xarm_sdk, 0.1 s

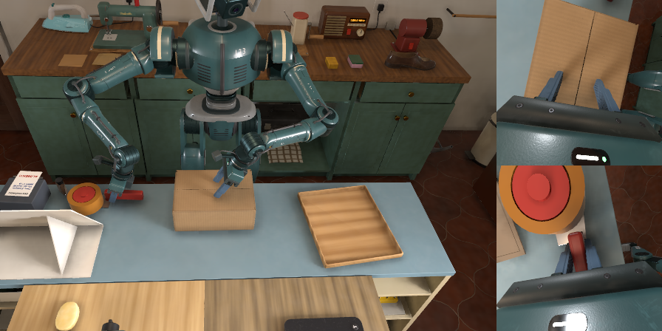R 433 -380 21, -2 -37 -93, -100 6 0, 22. L 482 -17 120, 2 -50 -86, -100 -3 -1, 59. Base. Camera 1347 -24 1056, -71 9 -69, 6 100 6
right.set_servo_cartesian([432.7, -380.4, 20.7, -180.0, -21.9, -93.6])
right.set_gripper_position(169)
left.set_servo_cartesian([482.5, -17.2, 119.8, -179.3, -30.2, -88.7])
left.set_gripper_position(460)
base.move(0.0, 0.0, 0.0)

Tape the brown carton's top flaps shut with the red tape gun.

right.set_servo_cartesian([433.5, -377.3, 33.5, -180.0, -21.6, -93.9])
right.set_gripper_position(0)
left.set_servo_cartesian([482.8, -16.6, 110.9, -179.3, -29.6, -88.7])
left.set_gripper_position(455)
